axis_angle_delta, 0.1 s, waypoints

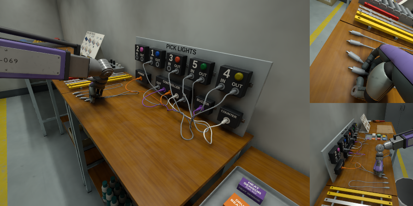R 516 244 -5, -27 -1 -96, 28 96 -8, 5, tips 17 30 104, 18 63 103, 6 36 86, -9 32 78, -18 32 70. Base. Camera 257 -513 390, 61 64 -46, 74 -67 6

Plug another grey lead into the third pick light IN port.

position: -0.2 -0.1 -0.4; rotation: -0.44 0.18 -0.88 0.8; gripper: 0.0; thumb: 0.0 0.5 0.0; index: 0.0 -0.4 0.1; middle: 0.1 -0.1 0.0; ring: 0.0 -0.1 -0.2; little: 0.0 0.0 0.0
base: 0.0 0.0 0.0
